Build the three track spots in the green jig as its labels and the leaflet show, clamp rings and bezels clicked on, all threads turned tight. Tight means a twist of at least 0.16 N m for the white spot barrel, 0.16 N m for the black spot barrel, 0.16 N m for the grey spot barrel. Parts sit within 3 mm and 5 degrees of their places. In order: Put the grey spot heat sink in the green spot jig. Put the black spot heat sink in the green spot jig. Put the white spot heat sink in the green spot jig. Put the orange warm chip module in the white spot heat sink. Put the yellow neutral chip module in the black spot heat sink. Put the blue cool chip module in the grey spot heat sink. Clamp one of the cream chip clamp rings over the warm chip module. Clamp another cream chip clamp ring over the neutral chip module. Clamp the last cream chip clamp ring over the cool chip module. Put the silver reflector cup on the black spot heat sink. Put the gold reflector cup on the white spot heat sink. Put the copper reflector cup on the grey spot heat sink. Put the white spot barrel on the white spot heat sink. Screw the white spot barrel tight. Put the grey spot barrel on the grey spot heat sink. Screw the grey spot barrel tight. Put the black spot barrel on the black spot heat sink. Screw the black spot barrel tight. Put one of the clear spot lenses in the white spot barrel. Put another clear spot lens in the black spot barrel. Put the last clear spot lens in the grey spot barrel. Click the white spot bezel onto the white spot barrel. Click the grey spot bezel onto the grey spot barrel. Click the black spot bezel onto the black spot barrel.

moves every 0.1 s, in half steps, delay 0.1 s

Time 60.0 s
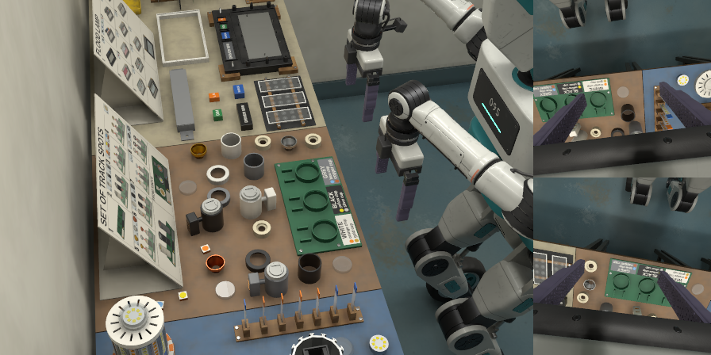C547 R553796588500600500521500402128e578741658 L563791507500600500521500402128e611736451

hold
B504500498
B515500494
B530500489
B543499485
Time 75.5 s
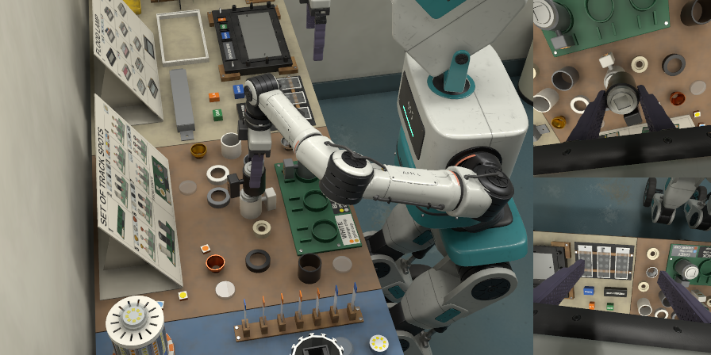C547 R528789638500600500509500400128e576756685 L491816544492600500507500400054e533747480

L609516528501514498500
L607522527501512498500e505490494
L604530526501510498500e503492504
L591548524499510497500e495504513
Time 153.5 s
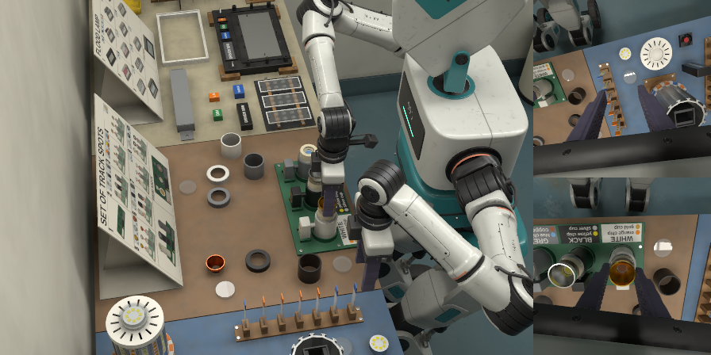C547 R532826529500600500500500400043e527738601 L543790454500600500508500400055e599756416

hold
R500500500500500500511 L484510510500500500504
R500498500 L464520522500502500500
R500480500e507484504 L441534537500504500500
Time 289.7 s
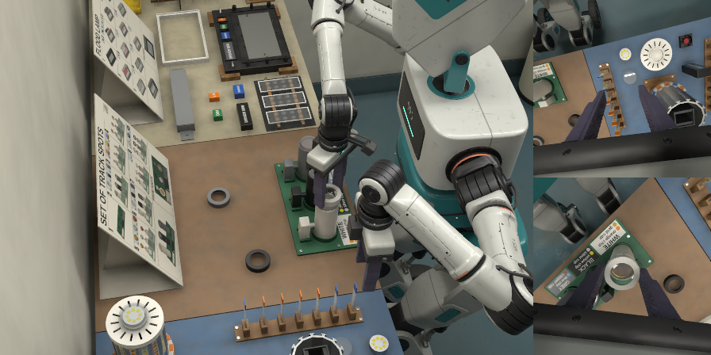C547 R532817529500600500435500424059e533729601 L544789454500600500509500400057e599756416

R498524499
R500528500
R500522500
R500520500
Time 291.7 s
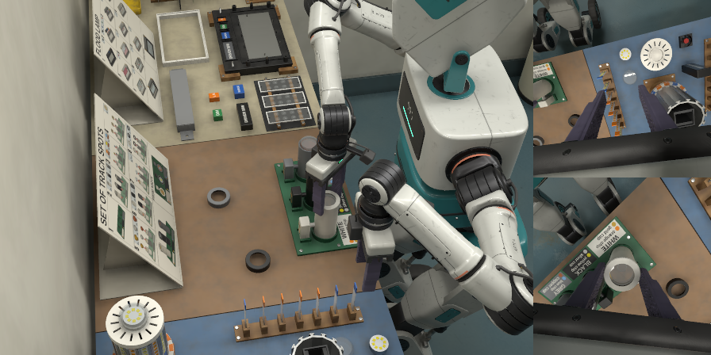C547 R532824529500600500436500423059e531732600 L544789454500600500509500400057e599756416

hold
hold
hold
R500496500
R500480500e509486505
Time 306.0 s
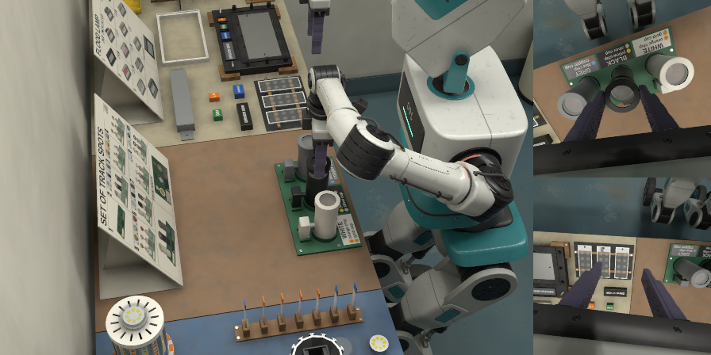C547 R528789638500600500508500400070e576756685 L528817553500600500500500400060e541732482

hold
L500502500
L501514498
L501526498
L498526499
L500522500
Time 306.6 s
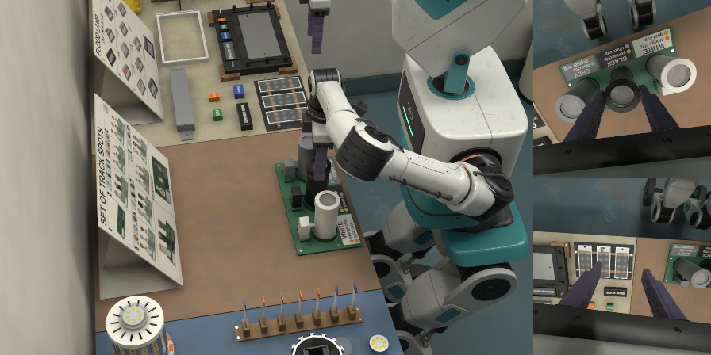C547 R528790638500600500508500400070e576756685 L528821553500600500500500400060e540734482

L500520500
L500518500
L500520500
L500524500
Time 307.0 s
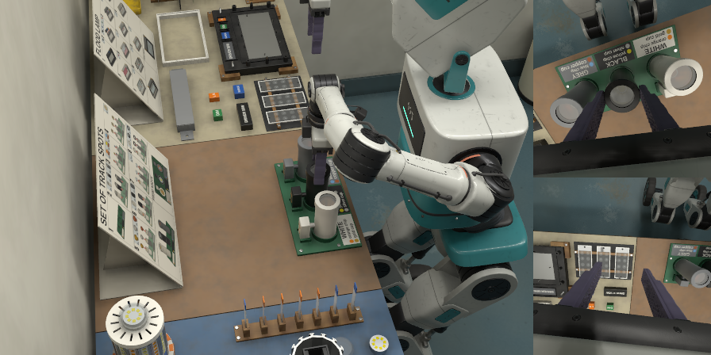C547 R528789638500600500508500400070e576756685 L528823553500600500500500400060e539734482

L501526498
L501520498
L501510498
L501502498
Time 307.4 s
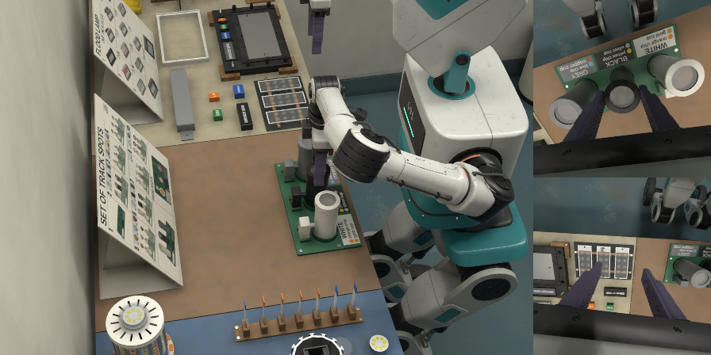C547 R528790638500600500508500400070e576756685 L528824553499600500500500400060e539735482

L501494498
L500490500
L500490500
hold
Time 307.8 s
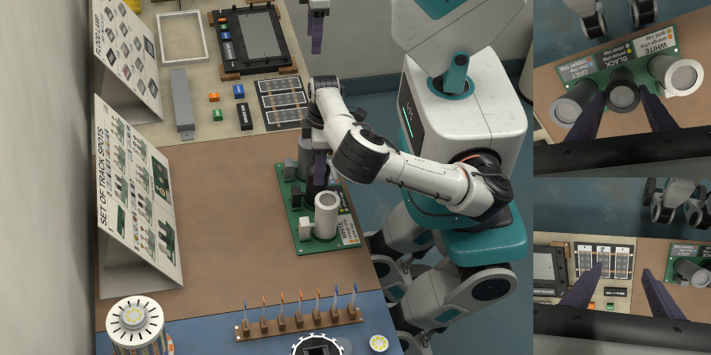C547 R528790638500600500508500400070e576756685 L528823553500600500500500400060e539735482

hold
L501502498
L501506498501500498511
hold
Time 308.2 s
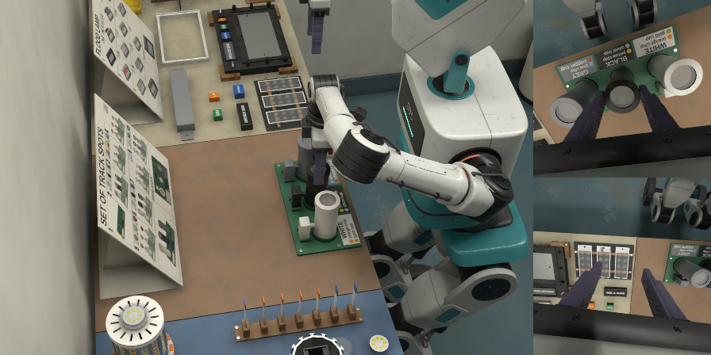C547 R528789638500600500508500400070e576756685 L528823553500600501500501400060e539735482

L500502500498500499500
hold
hold
hold
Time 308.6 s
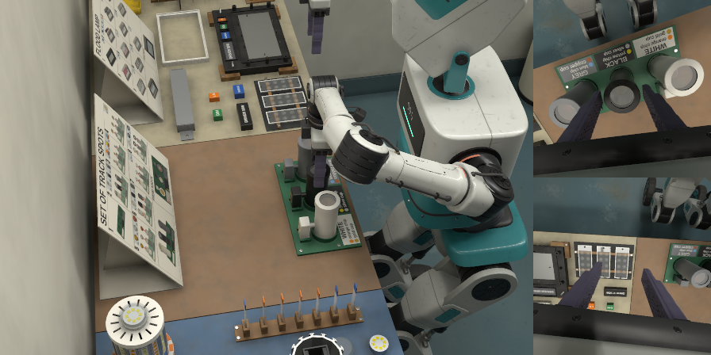C547 R528789638500600500508500400070e576756685 L528824553500600500500500400071e539735482

L500496500
L500480500
L502462496e513478491
L505444478500498500500
L507432454500498500500
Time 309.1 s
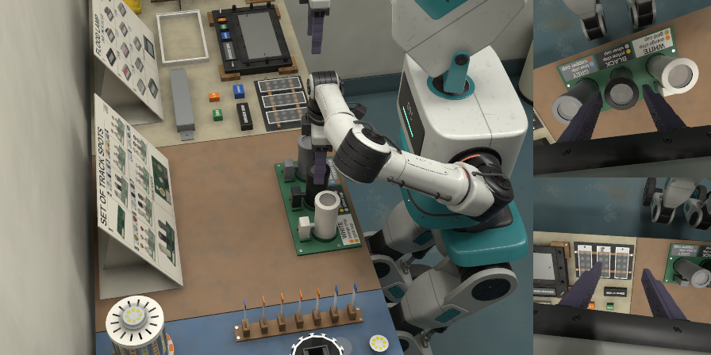C547 R528789638500600499508500400070e576756685 L528818552500600500500500400071e541731479

L510436431500496500500
L513446417500494500500
L515456409500494500500e548488414
L514460406498494499500e551492416
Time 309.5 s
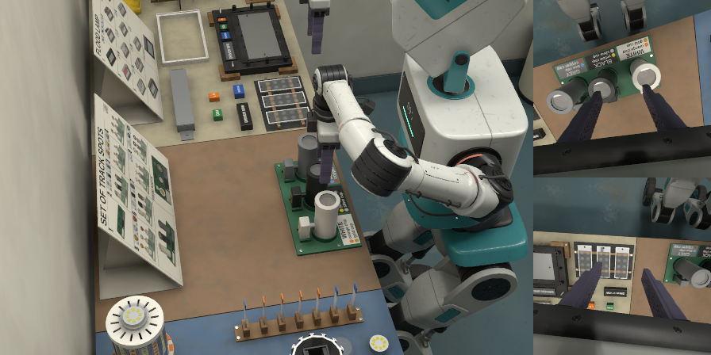C547 R528790638500600499508499400070e576756685 L530805537500600501503501400071e550728462

L516464407498492499500e551502421
L515468413498494499500e550508429
L511474434e540508448
L507482456498498499500e527506469
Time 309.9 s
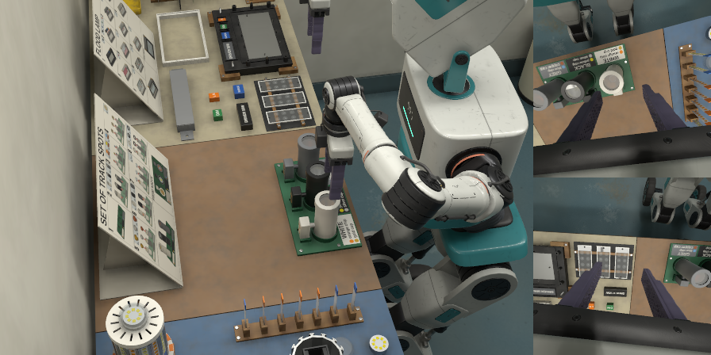C547 R528789638500600499508499400070e576756685 L533797518499600501508501400071e561729446

L503492477
hold
hold
hold
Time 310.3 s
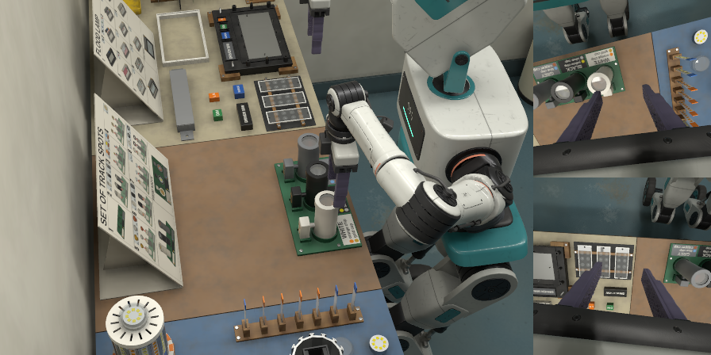C547 R528790638500600499508499400070e576756685 L534795514500600500508500400071e563730444

hold
hold
hold
hold
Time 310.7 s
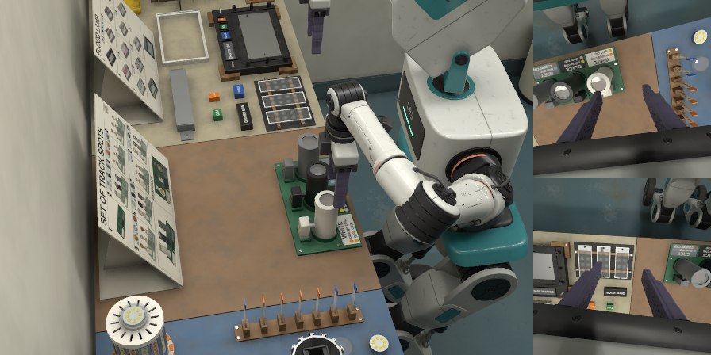C547 R528790638500600500508500400070e576756685 L534796514500600500509500400071e563730444

hold
hold
hold
hold
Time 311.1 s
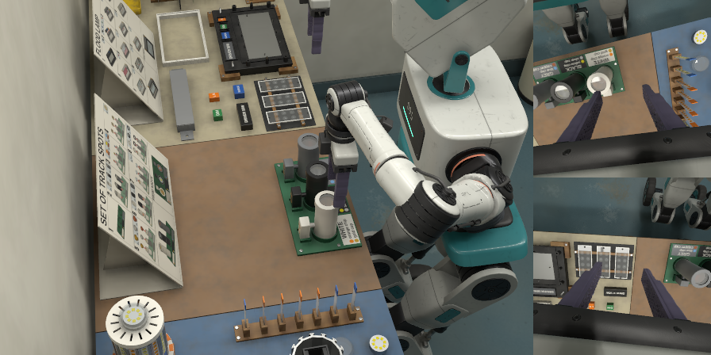C547 R528790638500600500508500400070e576756685 L534796514500600500509500400071e563730444

done
